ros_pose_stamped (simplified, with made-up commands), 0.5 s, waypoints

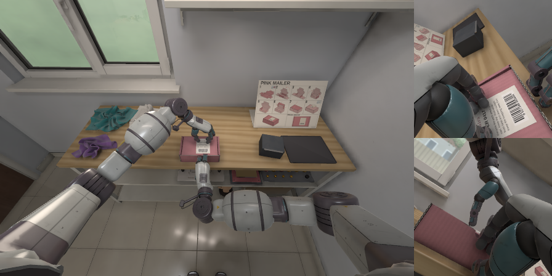R 561 34 804, 78 0 -63, 63 -1 78, 18, tips 22 38 153, 30 77 155, 6 78 155. L 682 34 850, 1 -1 -100, -6 100 -1, 31, tips 17 -32 153, 29 -84 155, 6 -84 155. Base. Head 1 50. Camera 139 1 1515, 64 1 -76, 2 -100 0
right_pose: {position: {x: 0.5607, y: 0.0343, z: 0.8039}, orientation: {x: 0.641, y: 0.634, z: 0.307, w: 0.304}}
right_gripper: {position: 0.0184}
right_thumb: {thumb_x: 0.0218, thumb_y: 0.0383, thumb_z: 0.1533}
right_index: {index_x: 0.0300, index_y: 0.0767, index_z: 0.1549}
right_middle: {middle_x: 0.0061, middle_y: 0.0775, middle_z: 0.1549}
left_pose: {position: {x: 0.6822, y: 0.0343, z: 0.8504}, orientation: {x: -0.029, y: 1.000, z: -0.005, w: 0.003}}
left_gripper: {position: 0.0313}
left_thumb: {thumb_x: 0.0168, thumb_y: -0.0325, thumb_z: 0.1530}
left_index: {index_x: 0.0295, index_y: -0.0842, index_z: 0.1547}
left_middle: {middle_x: 0.0057, middle_y: -0.0841, middle_z: 0.1545}
base: {forward: 0.0000, left: 0.0000, turn_left: 0.000}
head: {pan: 0.019, tilt: 0.872}

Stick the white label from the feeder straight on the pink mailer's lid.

right_pose: {position: {x: 0.5617, y: 0.0343, z: 0.8029}, orientation: {x: 0.641, y: 0.634, z: 0.306, w: 0.304}}
right_gripper: {position: 0.0181}
right_thumb: {thumb_x: 0.0214, thumb_y: 0.0378, thumb_z: 0.1532}
right_middle: {middle_x: 0.0061, middle_y: 0.0774, middle_z: 0.1549}
left_pose: {position: {x: 0.6336, y: 0.0347, z: 0.8399}, orientation: {x: -0.031, y: 0.999, z: -0.008, w: -0.002}}
left_gripper: {position: 0.0320}
left_thumb: {thumb_x: 0.0244, thumb_y: -0.0314, thumb_z: 0.1535}
left_index: {index_x: 0.0304, index_y: -0.0840, index_z: 0.1546}
left_middle: {middle_x: 0.0057, middle_y: -0.0850, middle_z: 0.1545}
